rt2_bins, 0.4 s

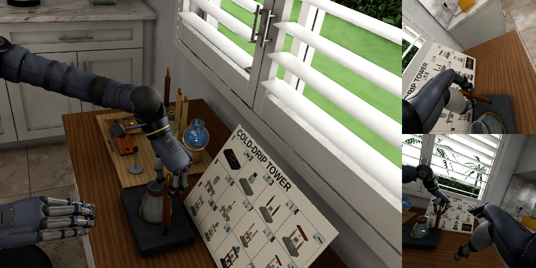R 579 -166 1040, 30 61 -73, 77 30 57, 96, tips 15 -12 123, 21 106 124, 4 106 125, -13 107 122, -28 104 102. L 687 83 956, -1 0 -100, -94 34 1, 14, tips 14 -29 124, 24 -58 126, 6 -58 125, -10 -42 57, -21 -40 54. Base. Camera 916 -548 1562, -21 81 -55, 94 31 10

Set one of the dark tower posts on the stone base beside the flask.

0 128 128 128 128 128 128 0 128 128 128 128 128 128 128 128 128 128 128 128 128 128 128 128 129 126 128 130 128 255 128 128 128 128 128 128 128 128 128 128 128 128 128 128 128 128 128 128
